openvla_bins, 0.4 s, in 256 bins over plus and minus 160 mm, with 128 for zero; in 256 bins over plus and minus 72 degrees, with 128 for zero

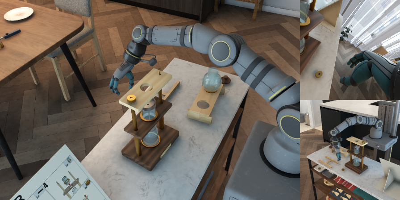R -98 -41 1053, 5 73 69, -87 37 -33, 40, tips 13 13 104, 18 65 105, 3 66 105. Base. Camera 843, -5 -72 -69

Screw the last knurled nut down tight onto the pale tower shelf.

140 177 155 127 118 118 128 128 128 128 128 128 128 128 128 128 128 128 128
